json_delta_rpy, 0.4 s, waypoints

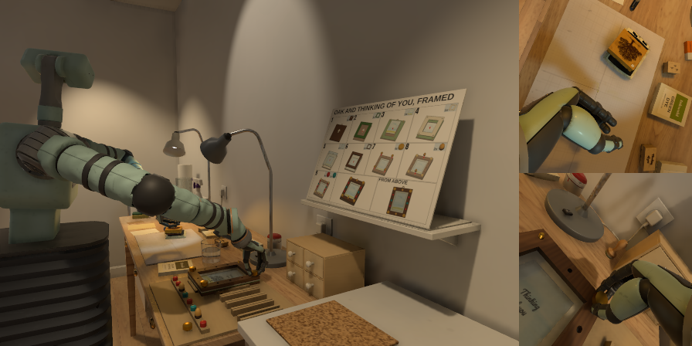R 593 -254 45, -1 0 -100, 99 14 -1, 14, tips 12 25 104, 18 52 105, 3 51 104. L 446 241 113, 90 -15 -42, 33 -41 85, 13, tips 10 -16 105, 17 -43 105, 3 -42 105. Base. Camera 198 -1168 445, 41 91 -9, 91 -41 -1

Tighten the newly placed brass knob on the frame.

{"right": {"position": {"x": 1.0, "y": 0.6, "z": 1.0}, "rotation": {"roll": 0.0, "pitch": 0.0, "yaw": -3.8}, "grip": 0.00, "thumb": {"thumb_x": 5.0, "thumb_y": 30.0, "thumb_z": -12.9}, "index": {"index_x": -1.2, "index_y": -19.0, "index_z": -8.0}, "middle": {"middle_x": 0.8, "middle_y": -6.9, "middle_z": -3.4}}, "left": {"position": {"x": 0.8, "y": 0.2, "z": -0.7}, "rotation": {"roll": 0.1, "pitch": -0.1, "yaw": 0.0}, "grip": 0.16, "thumb": {"thumb_x": 0.1, "thumb_y": 0.2, "thumb_z": 0.0}, "index": {"index_x": 0.0, "index_y": 0.7, "index_z": -0.3}, "middle": {"middle_x": 0.4, "middle_y": 0.6, "middle_z": -0.2}}, "base": {"forward": -0.1, "left": -0.3, "turn_left": -0.1}}
